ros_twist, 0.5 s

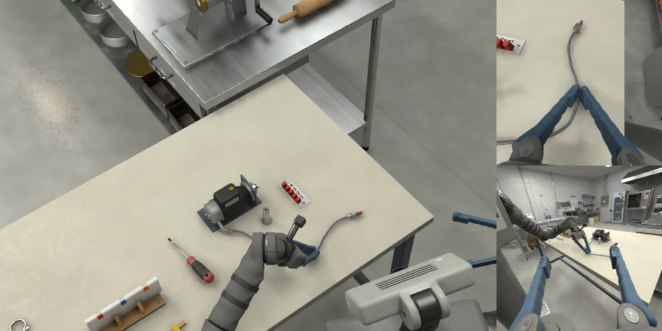R 366 -246 207, 25 97 -7, 97 -24 7, 124. L 504 104 19, 30 -56 -77, -88 -48 0, 1. Camera -467 284 1726, 61 -2 -79, -13 -99 -8

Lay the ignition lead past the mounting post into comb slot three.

right_twist: {linear: {x: 0.000, y: 0.000, z: 0.000}, angular: {x: 0.00, y: 0.00, z: 0.00}}
right_gripper: {position: 0.124}
left_twist: {linear: {x: 0.018, y: 0.004, z: 0.070}, angular: {x: -0.02, y: -0.05, z: -0.06}}
left_gripper: {position: 0.000}
